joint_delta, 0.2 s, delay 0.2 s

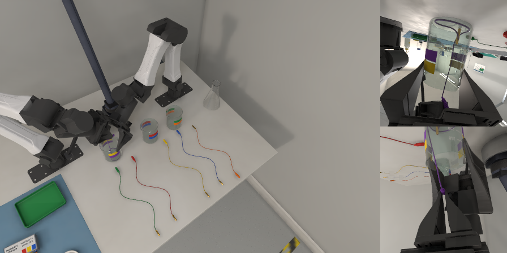R joints 39 -41 135 47 54 -41, 179 -105 150, 3 78 -62, -100 -3 -8, 7. L joints 80 1 145 -36 102 4, 168 -109 75, 37 -87 -34, 92 39 1, 70. Camera 678 -240 905, -38 43 -82, 66 75 8

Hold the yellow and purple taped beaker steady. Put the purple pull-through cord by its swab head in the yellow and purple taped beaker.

R493502536482497484493 L500500500500500500496
